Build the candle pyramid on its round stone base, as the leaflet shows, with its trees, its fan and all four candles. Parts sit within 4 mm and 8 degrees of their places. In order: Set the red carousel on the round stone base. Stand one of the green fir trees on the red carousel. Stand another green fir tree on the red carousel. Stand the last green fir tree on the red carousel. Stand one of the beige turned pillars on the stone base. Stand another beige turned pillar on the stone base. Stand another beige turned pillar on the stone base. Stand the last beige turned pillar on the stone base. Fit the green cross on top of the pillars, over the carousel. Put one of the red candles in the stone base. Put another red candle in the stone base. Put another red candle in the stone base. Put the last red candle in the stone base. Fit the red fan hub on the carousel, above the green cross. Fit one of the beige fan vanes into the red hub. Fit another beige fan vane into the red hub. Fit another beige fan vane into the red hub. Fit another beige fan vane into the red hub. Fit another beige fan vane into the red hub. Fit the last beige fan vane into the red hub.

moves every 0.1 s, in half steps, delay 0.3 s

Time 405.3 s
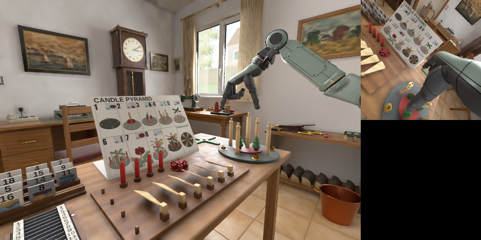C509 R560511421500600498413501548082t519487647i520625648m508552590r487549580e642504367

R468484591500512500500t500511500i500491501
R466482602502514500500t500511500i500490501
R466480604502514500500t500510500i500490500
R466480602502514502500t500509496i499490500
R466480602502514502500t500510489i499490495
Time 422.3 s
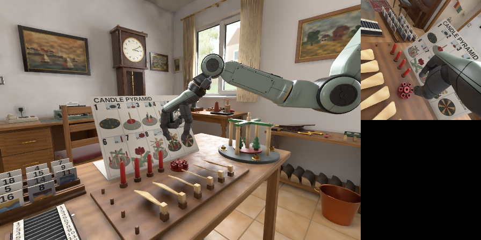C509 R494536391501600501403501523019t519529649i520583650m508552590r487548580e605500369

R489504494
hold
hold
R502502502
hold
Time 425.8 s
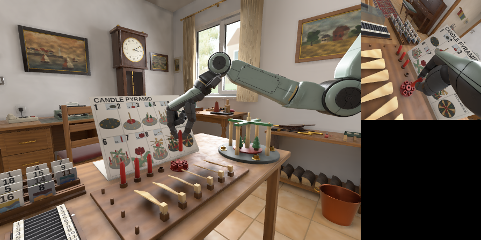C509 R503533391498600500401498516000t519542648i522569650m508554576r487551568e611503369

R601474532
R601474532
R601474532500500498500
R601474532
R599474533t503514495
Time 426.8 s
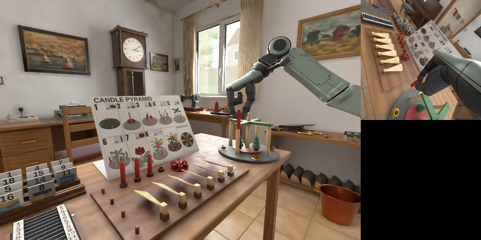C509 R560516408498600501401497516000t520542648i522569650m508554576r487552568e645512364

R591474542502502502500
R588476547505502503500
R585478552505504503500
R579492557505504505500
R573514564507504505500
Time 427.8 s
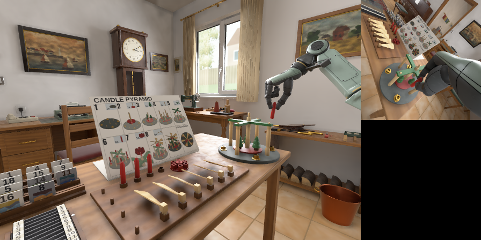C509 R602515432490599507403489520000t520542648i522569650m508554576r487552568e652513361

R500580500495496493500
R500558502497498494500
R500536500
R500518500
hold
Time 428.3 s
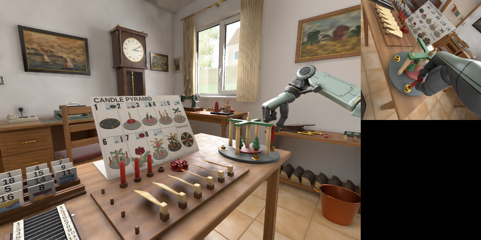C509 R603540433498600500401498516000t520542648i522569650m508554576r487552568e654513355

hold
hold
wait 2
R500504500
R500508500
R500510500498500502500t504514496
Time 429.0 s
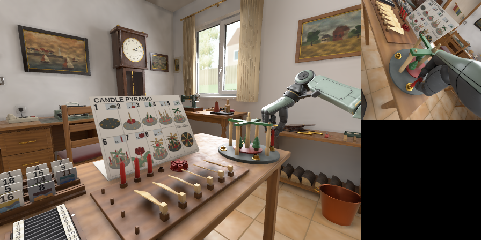C509 R603543434499600500401499516000t520542648i522569650m508554576r487552568e654513354

R500510500
R500510502
R500510500
R500510500
R500510500
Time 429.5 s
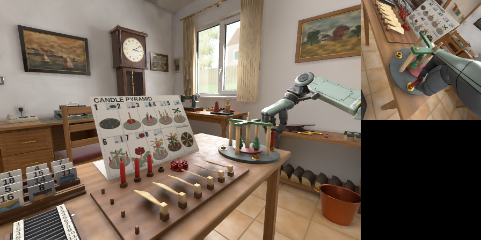C509 R603546434498600499401498516000t521542648i522569650m508554576r487552568e654513354

R500508500
R500506500
R500504500t501514496i503484494
hold
hold
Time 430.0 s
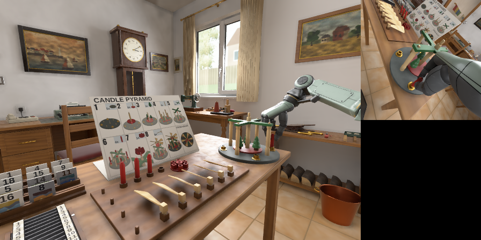C509 R603548434498600499401498516000t521542648i522569650m508554576r487552568e654513353

R500498500t501509497i501490496
Rt500502499i500498499
Rt500499500i500501500
hold
Rt500499500i500501500
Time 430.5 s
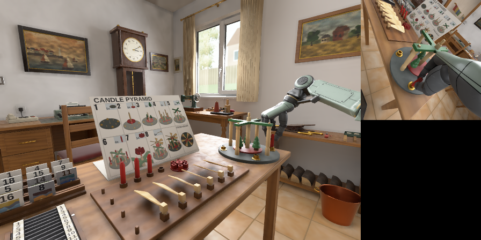C509 R603548434498600499401498516001t521541648i522569650m508554576r487552568e654513353

hold
hold
R500488500t501497500i500503500
R500472500t500493500i499508500m500498504r500498504
R500452500502500500500t499490500i498510500m500497505r500499506
R500434500t499493500m500499508r500499506
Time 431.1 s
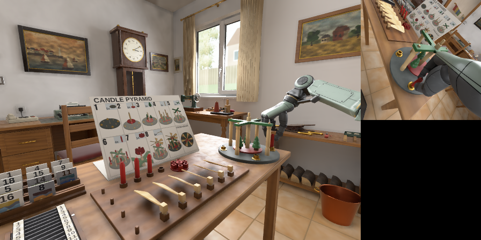C509 R603548434498600499401498516004t521539648i522571650m508554576r487552568e654513353

R500416498502502502500i499504500r500499506
R498404498503504504500m500500503r500498505
R484406493503502504500m500500503r500498504
R460416483503500504500r500499503
R435442469500498502500m500500503
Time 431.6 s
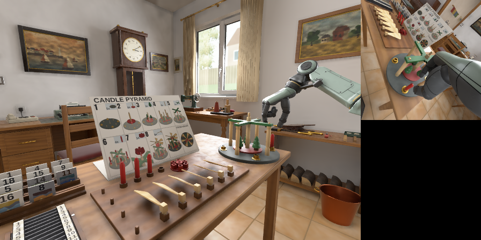C509 R603530434497600502402496517018t520530648i520582650m508552584r487550576e653513357

R416472460m499500503
R407496458498496500500m499501502
R405510458500494502500m500501502
R405518456500494502500m500501501
R405518456498496500500
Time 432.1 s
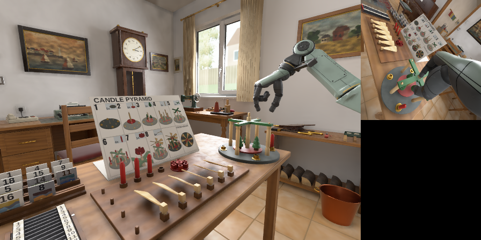C509 R585515426496600503401495516019t520529648i520583650m508551589r487548580e649512365

R405518456498496500500
R405520456498496500500
R405520458500496502500
R405520458500496502500
R405520456498494500500
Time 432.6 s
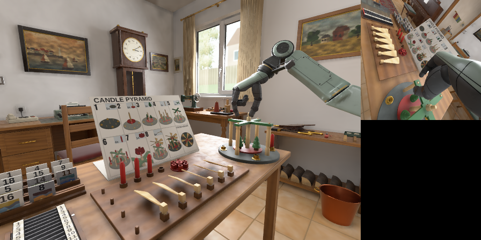C509 R561519415497600502401496512019t520529648i520583650m508552589r487548580e645512366

R405520456
R405520458500496500500
R405520458500496502500
R405518458500496502500
R407518458498494500500
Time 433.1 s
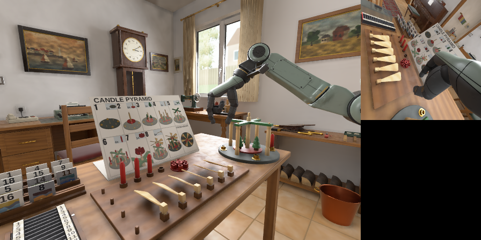C509 R535524403498600501400498509019t520529648i520583650m508552589r487548580e633510369

R405520458
R405520458500496500500
R405520458500496500500
R407520458500496502500
R409520460500496502500
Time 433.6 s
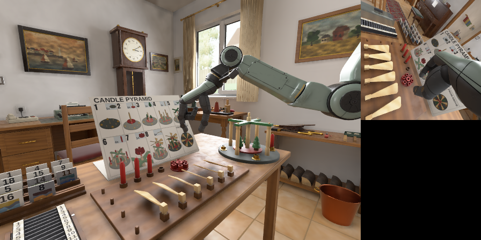C509 R506529391500600501400500504019t520529648i520583650m508552589r487548580e613504370

R414522463500496500500
R423526467498496500500
R436530473498496502500
R456528482
R478524492
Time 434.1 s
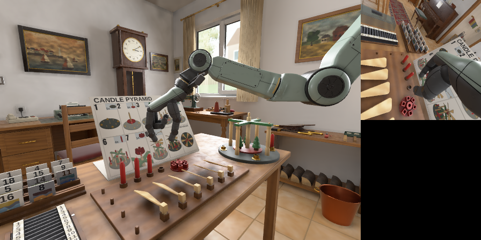C509 R482535380501600500400501500019t520529648i520583650m508552589r487548580e594493369

R493518497500500502500
hold
R500502502
hold
hold
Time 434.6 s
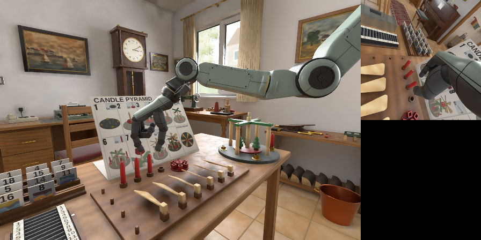C509 R475540377500600500400500499019t520529648i520583650m508552589r487548580e590490368

R500502500t499499500
R500514500t499503500i500496500
R500526500t500504500i501495500
R500536500i501495500
R500536500t500503500i501495500
R500528500t500503500i500495500
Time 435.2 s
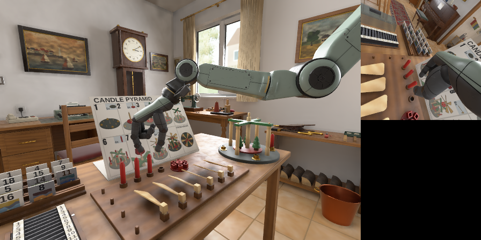C509 R475542377500600500400500499017t519530648i520581650m508552589r487548580e590490368

R500518500i500495500
R500508500t500503500i500495500
Rt500503500i501495500
Rt500503500i501495500
Rt500503500i501495500
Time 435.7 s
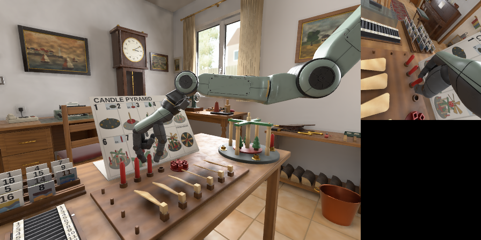C509 R475549377500600500400500499009t520535648i521574650m508552589r487548580e590490368

Rt499504500i500495500
Rt500502499i500496498
Rt501508497i502490496m500500497r500500497
Rt502515495i503485494m500500496r500500496
Rt502516495m500500496
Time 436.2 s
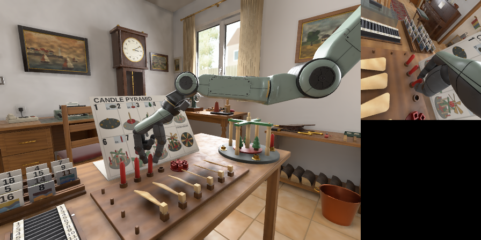C509 R475549377500600500400500499003t519538649i522568651m508552589r487548580e590490368

Rm500500496r500500496
R500496500t502515496i502485494m500500496
R500482500m500500496r500500497
R500464502m500500496r500501497
R502446502
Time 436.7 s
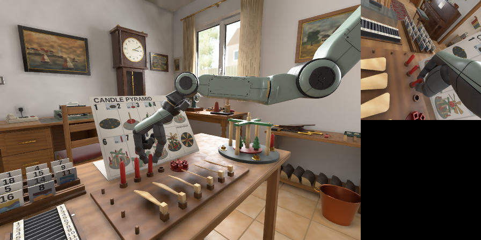C509 R475550377500600500400500499001t519539648i523567650m508552584r487548574e590490368

R505436507m500500496r500501497
R523444535500498500500
R545460567500496500500m500501497r500501497
R558478587500496498500
R561490593500496498500
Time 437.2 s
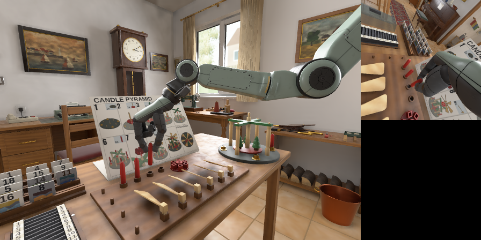C509 R475539378499600500400499499001t519539648i522567650m508553579r487549571e590490368

R561498593500496498500r500501499
R561502591500496498500
R561500591500496498500
R561500593500496500500
R561498593500496500500
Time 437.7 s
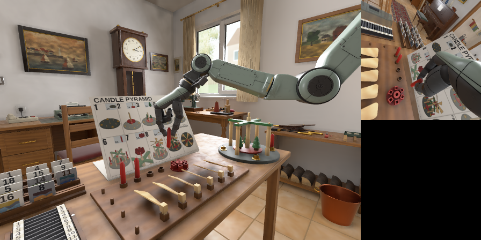C509 R490532400499600500400499495002t519539648i522567650m508554576r487551568e599495377

R563500590500496498500
R561500589502496498500
R563500588
R564498586500496500500
R568498585500496500500
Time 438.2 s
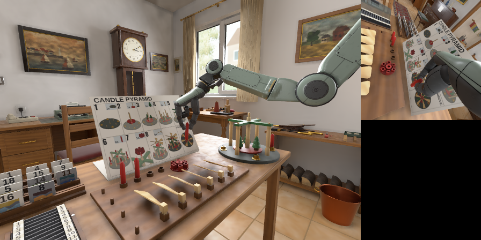C509 R509532427499600500400499491002t519539648i522567650m508554576r487551567e609497389

R572498582500496498500
R573498578500496498500
R576498574500496500500
R584498568502496500500
R592498557502496498500
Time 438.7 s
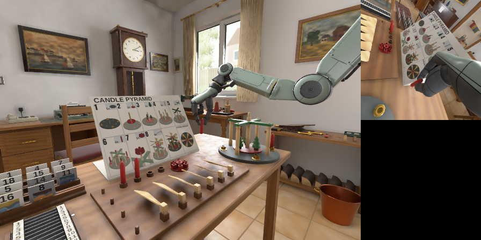C509 R529532450499600500401499487002t519539648i522567650m508554576r487551567e616496399

R597498543500496498500
R602500522t503515496i502486495m500501500
R606502501500498498500
R606510489500496498500
R597520484
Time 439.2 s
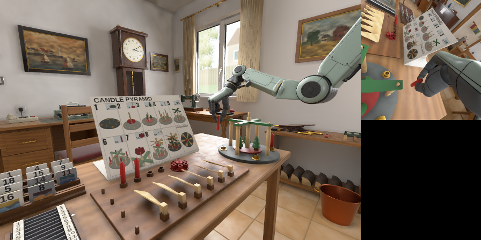C509 R554531465499600500401499483002t519539648i522567650m508554576r487551567e627498403

R565538488
R531554494
R509548496
R502530498
R500514500
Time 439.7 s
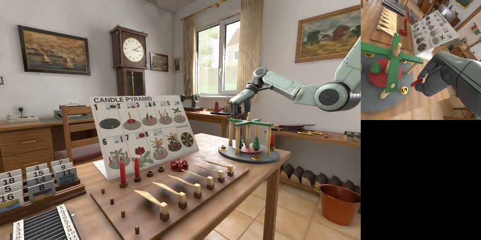C509 R576536463499600501402499482002t520540648i522567650m508554576r487551567e637503397

hold
hold
hold
hold
R500502500
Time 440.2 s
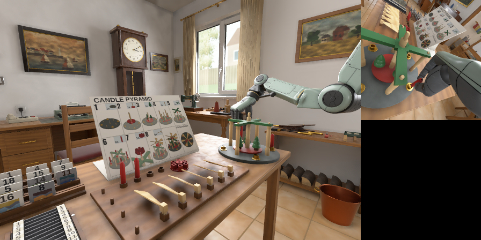C509 R578543462500600500402500482002t520540648i522567650m508554576r487551567e638504395

R500506500
R500510500500500498500
R498510500
R498510500
R500510500
R500510500
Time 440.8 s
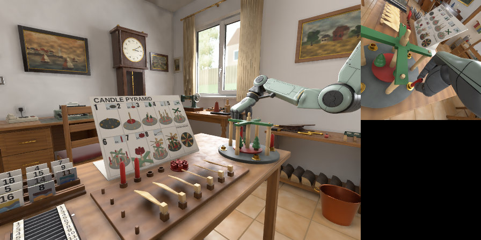C509 R578545462501600500402501481002t520540648i522567650m508554576r487551567e638504395

R500510500
R500510500
R500508500
R500506500
hold
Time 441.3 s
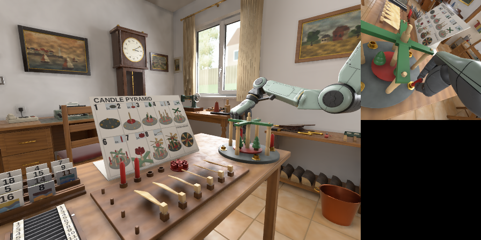C509 R578548462501600500402501482002t520540648i522567650m508554576r487551567e638504395

hold
R500502500t501507498i501492497
Rt500501500i500499500
R502500500t500499500i500501500
hold
Rt500499500i500500499
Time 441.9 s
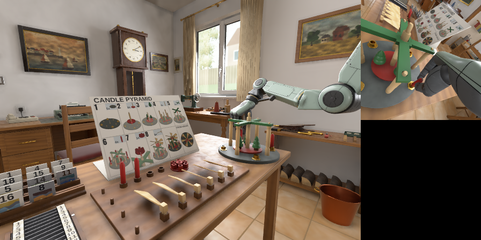C509 R578548463501600500402501482002t520540648i522568650m508554576r487551567e638504395

Ri500501500
Rt500495500i499505500m500500501r500500501
R500490500t500496500i499504500
R500472500t500494500i499509500m500500502r500498505
R498450500t500492500i499510500m500497505r500497507
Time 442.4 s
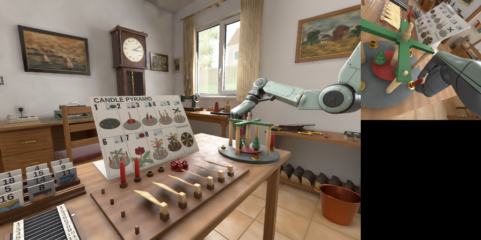C509 R578548462501600500402501482007t519537648i521571650m508555576r487551567e638505394

R498430500t500494500m500499505r500497508
R495414495t500498500m500499508r500499507
R485406486m500500506
R464420470498502500500t500502500m500500506
R438452448m500500503r500500501
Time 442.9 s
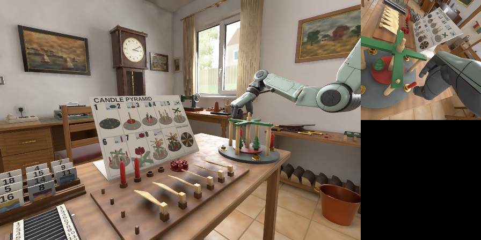C509 R578536462500600500402500482020t519528648i520582650m508553582r487548576e637504396

R421480433500504500500m500500502
R416500428500504500500m500500501
R418508428500504500500
R418512428
R418512428498504502500
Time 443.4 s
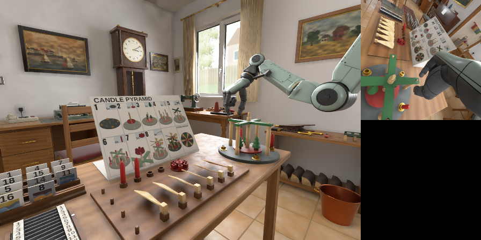C509 R563521450501600500401501484019t519530648i520583650m508552589r487548579e632503395

R418514428498504502500
R418514428500504502500
R418514429
R418512429500504502500
R418512429
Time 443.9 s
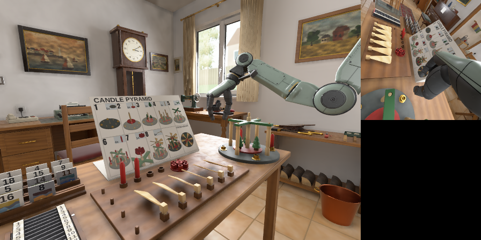C509 R539524430501600500401501487019t519530648i520583650m508552589r487548579e625504386

R418512428500504502500
R416514428500504502500
R416514430500504502500
R416512430498504502500
R418512429498504502500
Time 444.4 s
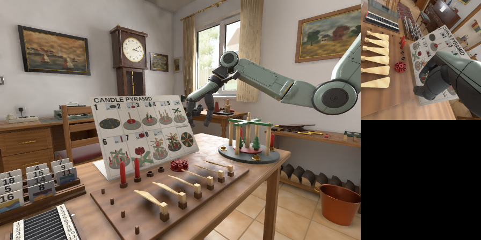C509 R516528411501600500400501491019t519530648i520583650m508552589r487548579e616503380

R418512429500504502500
R418514429
R416512430500504502500
R418514431
R423516435501504504500
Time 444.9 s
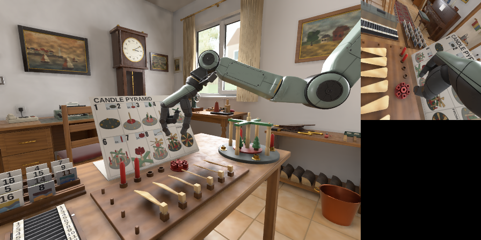C509 R493531391501600500400501495019t519530648i520583650m508552589r487548579e603498374

R430518441
R440522450500502502500
R457524463500502502500
R476524482500502502500
R491518496
